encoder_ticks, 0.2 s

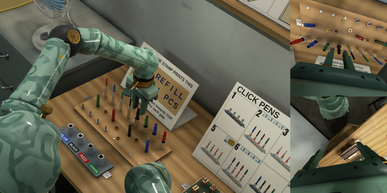R joints 127 12 -97 113 144 -95 125, 349 6 243, 0 0 -100, 0 100 0, 110. L joints -40 122 13 75 144 -71 43, 475 560 100, -1 0 -100, -50 86 0, 28. Torso joints 291. Base. Camera 166 -477 1159, 22 70 -68, 97 -21 10
3498,2188,942,3332,3685,970,3468,110,1592,3433,2195,2900,3690,1239,2533,28,291,0,0,2048

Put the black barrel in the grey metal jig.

3498,2189,942,3332,3685,970,3468,110,1556,3431,2207,2895,3680,1271,2522,28,291,0,0,2048
